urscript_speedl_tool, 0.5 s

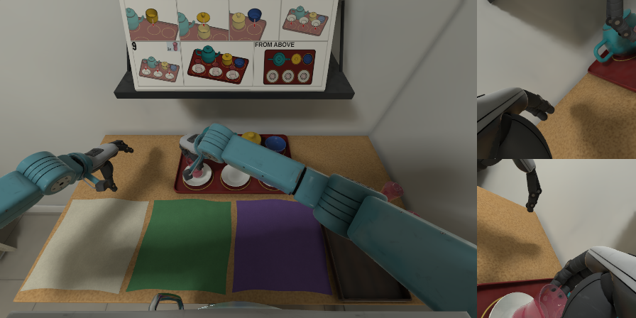R -141 518 399, -9 99 11, -63 -14 76, 42, tips 15 17 124, 21 73 125, 4 74 125. L -357 521 369, 1 99 17, -9 17 -98, 96, tips 16 18 119, 21 -111 121, 4 -112 122. Base. Head 0 52. Camera 614, 0 79 61, 100 0 0

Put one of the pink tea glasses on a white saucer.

speedl(in_tool([0.001, 0.001, 0.007, 0.00, 0.00, 0.00]), a=5) # right
rq_move(183) # right
set_thumb([0.000, 0.000, 0.000]) # right
set_index([0.000, 0.000, 0.000]) # right
set_middle([0.000, 0.000, 0.000]) # right
speedl(in_tool([0.000, 0.000, 0.000, 0.00, 0.00, 0.00]), a=5) # left
rq_move(0) # left
set_thumb([0.000, 0.000, 0.000]) # left
set_index([0.000, 0.000, 0.000]) # left
set_middle([0.000, 0.000, 0.000]) # left
set_base([0.000, 0.000, 0.000])
set_head([0.00, 0.00])
